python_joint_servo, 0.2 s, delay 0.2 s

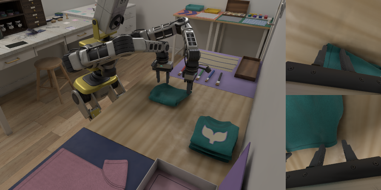R joints 116 -20 -104 82 -66 71 -13, 312 182 43, 8 2 -100, -94 -33 -9, 45. L joints 117 44 -123 99 -74 73 65, 469 226 28, 4 1 -100, 31 -95 0, 35. Torso joints 241. Base. Camera 951 -683 660, -56 61 -56, 73 68 1
right.servo_j([2.027, -0.356, -1.822, 1.425, -1.154, 1.243, -0.233])
right.gripper.move(0.045)
left.servo_j([2.043, 0.762, -2.146, 1.723, -1.296, 1.281, 1.140])
left.gripper.move(0.035)
torso.move(0.241)
base.move(0.000, 0.000, 0.000)

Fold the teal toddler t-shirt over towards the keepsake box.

right.servo_j([2.016, -0.359, -1.842, 1.436, -1.164, 1.221, -0.195])
left.servo_j([2.026, 0.760, -2.153, 1.724, -1.310, 1.263, 1.160])
left.gripper.move(0.032)
base.move(0.000, 0.000, -0.001)
